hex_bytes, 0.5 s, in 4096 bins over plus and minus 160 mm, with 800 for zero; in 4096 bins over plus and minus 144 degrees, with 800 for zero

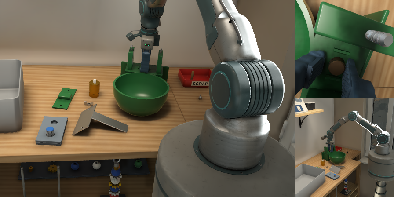R 49 628 1354, 0 99 12, 5 -12 99, 32. Base. Camera 741, 5 50 86, 100 -9 0

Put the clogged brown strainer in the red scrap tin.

8097FE80A8007FE807CB2800800800
